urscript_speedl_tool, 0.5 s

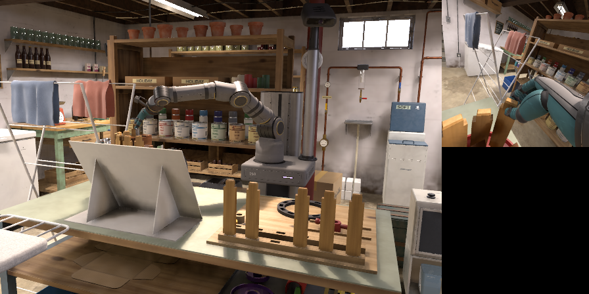R -360 189 1611, -52 85 5, -18 -17 97, 8, tips 13 28 104, 20 48 105, 5 48 105. Base. Camera 461, 0 17 99, 100 -1 0

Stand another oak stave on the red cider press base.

speedl(in_tool([-0.006, -0.011, 0.004, -0.01, 0.00, -0.01]), a=5)
rq_move(255)
set_thumb([0.000, 0.000, 0.000])
set_index([0.000, 0.000, 0.000])
set_middle([0.000, 0.000, 0.000])
set_base([0.000, 0.000, 0.000])
